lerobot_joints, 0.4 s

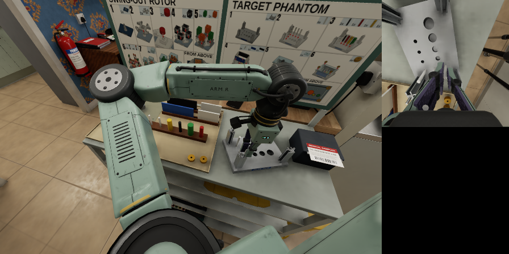R joints -7 107 73 125 -114 -93 -4, 407 -314 938, 0 0 -100, -89 46 1, 7. Torso joints 618. Base. Head -23 47. Camera 229 -31 1347, 63 -27 -73, -39 -92 0
{"j1.pos": -6.7, "j2.pos": 106.8, "j3.pos": 73.5, "j4.pos": 125.4, "j5.pos": -113.6, "j6.pos": -93.2, "j7.pos": -4.4, "grip.pos": 6, "t1.pos": 618.0, "forward.pos": 0.0, "left.pos": 0.0, "turn_left.pos": 0.0, "pan.pos": -23.0, "tilt.pos": 47.0}

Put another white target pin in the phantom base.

{"j1.pos": -6.7, "j2.pos": 106.3, "j3.pos": 74.4, "j4.pos": 126.0, "j5.pos": -112.5, "j6.pos": -92.6, "j7.pos": -4.6, "grip.pos": 0, "t1.pos": 617.9, "forward.pos": 0.0, "left.pos": 0.0, "turn_left.pos": 0.0, "pan.pos": -22.9, "tilt.pos": 47.0}
